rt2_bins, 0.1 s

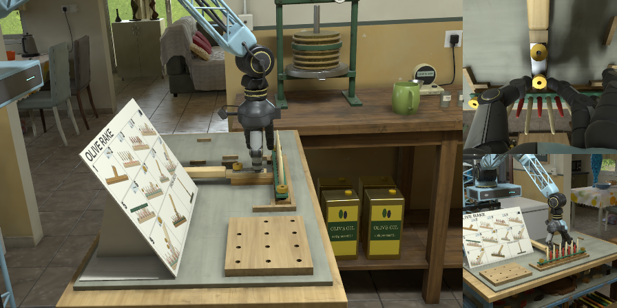R 819 49 77, 0 0 -100, 6 100 0, 25, tips 0 -26 175, 30 116 164, 0 23 178, -30 113 167. Base. Camera 836 -1228 565, -7 94 -34, 100 5 -5

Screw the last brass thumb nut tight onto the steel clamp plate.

0 128 128 128 128 128 144 211 128 128 128 128 128 128 128 128 128 128 128 128 128 128 128
